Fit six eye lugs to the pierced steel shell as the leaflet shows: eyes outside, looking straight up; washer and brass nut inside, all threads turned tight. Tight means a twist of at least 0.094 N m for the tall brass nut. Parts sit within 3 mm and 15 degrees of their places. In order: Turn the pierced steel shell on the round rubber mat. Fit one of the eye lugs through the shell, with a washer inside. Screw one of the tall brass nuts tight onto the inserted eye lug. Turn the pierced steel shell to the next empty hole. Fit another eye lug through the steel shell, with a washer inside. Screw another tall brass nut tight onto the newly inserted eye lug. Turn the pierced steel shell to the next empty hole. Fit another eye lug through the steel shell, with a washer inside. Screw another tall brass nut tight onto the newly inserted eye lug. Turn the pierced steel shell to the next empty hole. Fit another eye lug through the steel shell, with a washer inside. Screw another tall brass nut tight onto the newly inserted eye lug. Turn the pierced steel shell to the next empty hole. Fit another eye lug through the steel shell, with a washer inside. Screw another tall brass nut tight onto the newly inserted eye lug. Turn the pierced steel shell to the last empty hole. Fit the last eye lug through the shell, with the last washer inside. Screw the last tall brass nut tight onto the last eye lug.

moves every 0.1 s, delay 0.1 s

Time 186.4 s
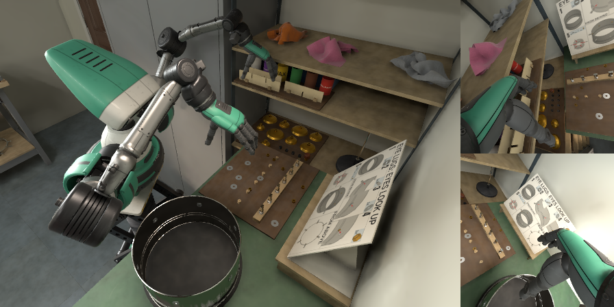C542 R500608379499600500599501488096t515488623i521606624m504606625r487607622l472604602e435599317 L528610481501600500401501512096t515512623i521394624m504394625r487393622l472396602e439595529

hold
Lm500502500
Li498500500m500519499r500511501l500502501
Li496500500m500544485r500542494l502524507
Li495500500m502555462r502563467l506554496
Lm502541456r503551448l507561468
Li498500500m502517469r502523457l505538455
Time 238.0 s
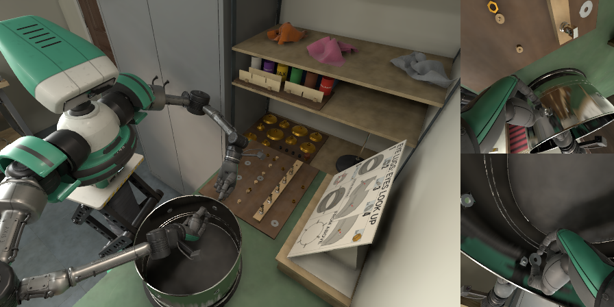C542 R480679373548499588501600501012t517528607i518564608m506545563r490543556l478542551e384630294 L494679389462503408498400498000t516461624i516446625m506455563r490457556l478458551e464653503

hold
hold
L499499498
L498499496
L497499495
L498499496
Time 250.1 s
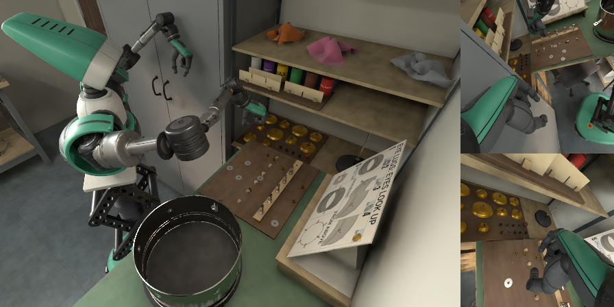C542 R526658466500600500597500525020t517522607i517571608m506544574r490540566l478539559e473604379 L444626525478596482406485532017t515475624i515430626m507457574r490460566l478461560e371626570

R528533506
R531539508
R530542507e506521521
R525542505500499499500e505522520
R518541503e503521515
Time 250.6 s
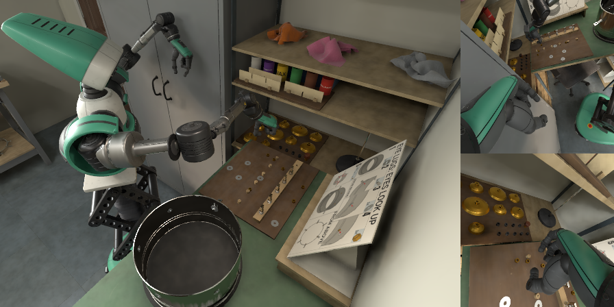C542 R539675469499600500597501526020t517522607i517571608m506544574r490540566l478539559e476614387 L444626525478596482406485532017t515475624i515430626m507457574r490460566l478461560e371626570

R511540502e502520512
R506534501
R502527500
R500519500
R500513500
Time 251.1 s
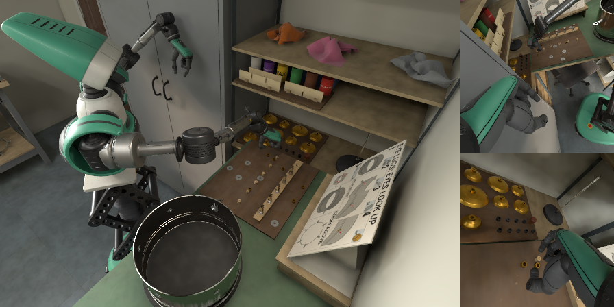C542 R545694470500600500596501527020t517522607i517571608m506544574r490540566l478539559e477623394 L444626525478596482406485532017t515475624i515430626m507457574r490460566l478461560e371626570

hold
R499502500
hold
hold
hold
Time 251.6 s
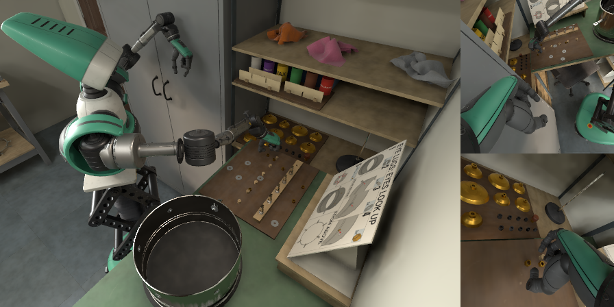C542 R545698470500600500596500526020t517522607i517571608m506544574r490540566l478539559e477625394 L444626525478596482406485532017t515475624i515430626m507457574r490460566l478461560e371626570

hold
hold
R500500501
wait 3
R501503500t500502499i500499499
R501508500t500504499i500497499m500500499r500500499
R501513500500501500500t500503500i500498500m500500501r499500500
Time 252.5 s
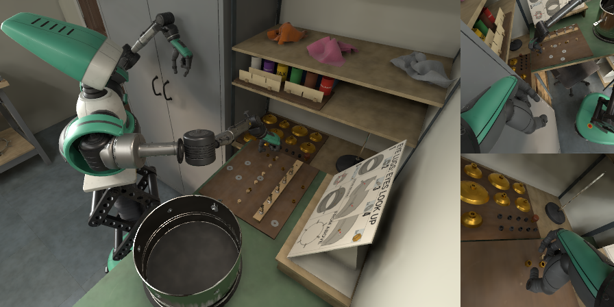C542 R545699471500600500596500526019t517523606i517571607m506544574r490540566l478539559e477626394 L444626525478596482406485532017t515475624i515430626m507457574r490460566l478461560e371626570

R500516500t500501500i500499500m499500500
R500515500t500502499i500497499m500500499r500500499l501500499
R500511499t500501500i500500501m500501500r500500501l501500500
R500508499t500501500i500498500m501500500r501500500
R500505500i500500501m500500501r500500501l500500501
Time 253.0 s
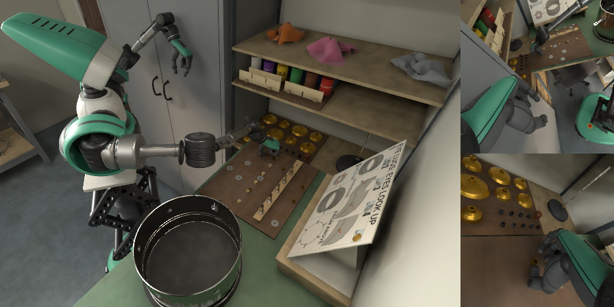C542 R545705471500600500597500525015t517526606i517568608m506544574r490540566l479539559e477629396 L444626525478596482406485532017t515475624i515430626m507457574r490460566l478461560e371626570

R500502500t500501500i500498499
Rt501500500i500499500
Ri500501500
Ri500501500
Rt500502500i500497500
Rt500505500i501495500
hold
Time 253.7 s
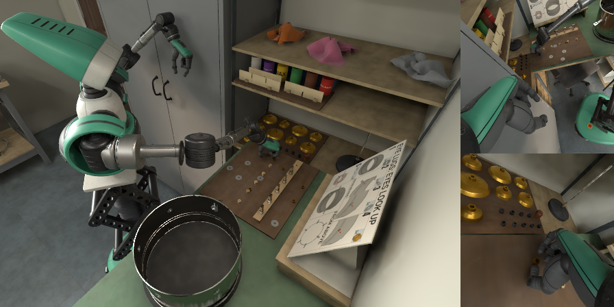C542 R545706471500600500597500526012t518527606i517566608m506544574r490540566l479539560e477630396 L444626525478596482406485532017t515475624i515430626m507457574r490460566l478461560e371626570

Ri501495500
Ri500495500
Rt500501500i500495500
Rt500502500i500495500
Rt500503500i501495500
